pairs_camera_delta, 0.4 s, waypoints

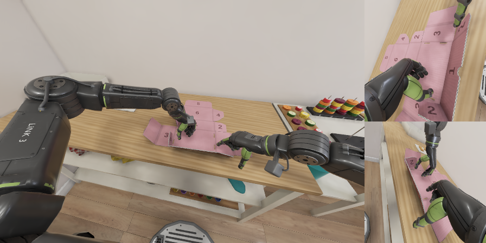R 180 124 463, -18 66 73, -60 -66 45, 65, tips 15 -8 124, 15 100 125, 6 44 75, -10 40 67, -22 39 61. L 11 68 583, -20 80 56, -79 21 -58, 41, tips 15 -19 124, 21 -75 125, 4 -75 125, -12 -76 122, -28 -78 109. Base. Head 8 43. Camera 496, 0 -73 -68

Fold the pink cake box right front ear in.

R: position x=-3 y=+2 z=+7 rotation rx=+0.2 ry=+0.2 rz=+0.2 grip=-25 thumb thumb_x=+0 thumb_y=+18 thumb_z=-11 index index_x=+0 index_y=-16 index_z=-10 middle middle_x=+0 middle_y=+0 middle_z=+0 ring ring_x=+0 ring_y=+0 ring_z=-1 little little_x=+0 little_y=+0 little_z=+0 | L: position x=-6 y=+23 z=+24 rotation rx=-0.1 ry=-0.1 rz=+0.0 grip=+1 thumb thumb_x=+0 thumb_y=+0 thumb_z=+0 index index_x=+0 index_y=+0 index_z=+0 middle middle_x=+0 middle_y=+0 middle_z=+0 ring ring_x=+0 ring_y=+0 ring_z=+0 little little_x=+0 little_y=+0 little_z=+0 | base forward=+0 left=+0 turn_left=+0.0 | head pan=-0.1 tilt=+0.0
